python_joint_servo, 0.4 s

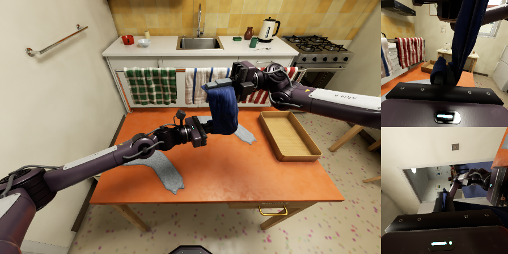R joints 104 46 -122 84 51 67 -148, 511 -57 1276, -31 95 0, 0 0 -100, 4. L joints 51 38 -74 102 -4 12 -122, 527 -110 1110, 31 -95 1, -95 -31 0, 5. Torso joints 793. Base. Head 0 46. Camera 137 -1 1505, 69 0 -72, 0 -100 0
right.servo_j([1.814, 0.804, -2.129, 1.466, 0.893, 1.173, -2.581])
right.gripper.move(0.004)
left.servo_j([0.895, 0.660, -1.288, 1.778, -0.061, 0.203, -2.123])
left.gripper.move(0.005)
torso.move(0.793)
base.move(0.000, 0.000, 0.000)
head.move(0.000, 0.800)

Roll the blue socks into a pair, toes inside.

right.servo_j([1.794, 0.790, -2.114, 1.442, 0.898, 1.180, -2.578])
right.gripper.move(0.000)
left.servo_j([0.945, 0.668, -1.341, 1.779, -0.032, 0.196, -2.354])
left.gripper.move(0.006)
base.move(0.000, 0.000, -0.001)
